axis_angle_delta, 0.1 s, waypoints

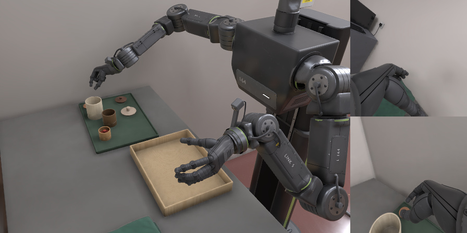R 531 -518 126, 59 14 -79, 27 -96 3, 10, tips 12 23 104, 13 55 105, 5 37 62, -8 34 56, -18 33 50. L 512 198 299, 80 -57 -19, -58 -82 5, 81, tips 13 10 103, 18 -89 104, 3 -89 105, -11 -90 102, -24 -88 86. Base. Camera 771 633 758, -40 -72 -57, -88 48 1

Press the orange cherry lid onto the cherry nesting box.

right position: 1.5 -3.8 -5.8; rotation: -0.33 -0.59 -0.74 0.8; gripper: 1.0; thumb: 0.0 0.0 0.0; index: 0.0 0.0 0.0; middle: 0.0 0.0 0.0; ring: 0.0 0.0 0.0; little: 0.0 0.0 0.0
left position: 0.0 0.0 0.0; rotation: -0.75 -0.51 0.42 0.1
base: 0.0 0.1 0.0
